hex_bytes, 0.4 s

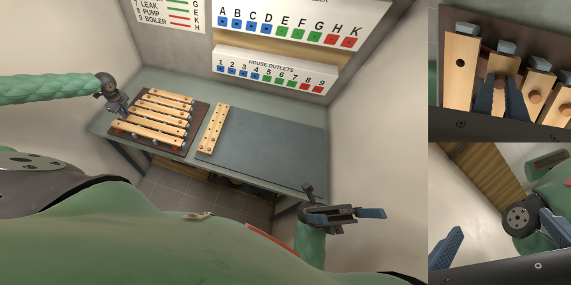R 306 411 59, -11 -98 -17, -99 12 -8, 110. L -470 704 606, 0 100 0, 32 0 95, 16. Base. Camera 1631, 0 85 52, 100 0 0

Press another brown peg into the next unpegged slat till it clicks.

7FA7FE8018008008000007F47FF7FB80C7F1805B4F800800800
